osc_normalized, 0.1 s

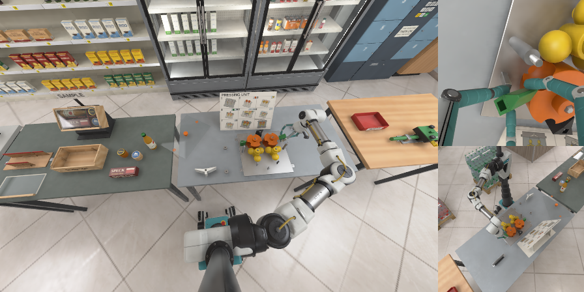R 596 -574 71, 14 25 -96, 25 93 28, 33, tips 0 -9 199, 25 14 200, -27 15 200. Base. Camera 68 -21 1013, 48 -6 -87, -12 -99 -1

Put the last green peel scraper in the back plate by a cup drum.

[0.000, 0.000, 0.000, 0.000, 0.000, 0.000, 0.66, 0.000, 0.000, 0.000, 0.000, 0.000, 0.000, 0.000, 0.000, 0.000, 0.000, 0.000, 0.000]
